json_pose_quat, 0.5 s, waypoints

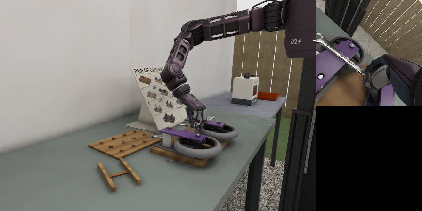R 405 -165 80, 0 0 -100, -49 87 0, 11, tips 13 27 104, 20 53 105, 5 49 105, -9 34 53, -18 33 47. Base. Camera 836 448 307, -41 -89 -21, -91 42 1
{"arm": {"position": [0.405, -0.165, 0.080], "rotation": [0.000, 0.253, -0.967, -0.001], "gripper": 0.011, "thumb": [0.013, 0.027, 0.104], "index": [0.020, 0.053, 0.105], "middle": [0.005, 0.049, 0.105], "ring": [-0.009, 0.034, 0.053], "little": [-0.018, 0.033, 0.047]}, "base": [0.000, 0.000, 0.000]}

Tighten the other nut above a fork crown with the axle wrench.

{"arm": {"position": [0.407, -0.164, 0.079], "gripper": 0.001, "thumb": [0.014, 0.039, 0.100], "index": [0.019, 0.045, 0.102], "middle": [0.005, 0.044, 0.103], "ring": [-0.008, 0.034, 0.049], "little": [-0.018, 0.034, 0.044]}, "base": [0.000, 0.000, -0.001]}
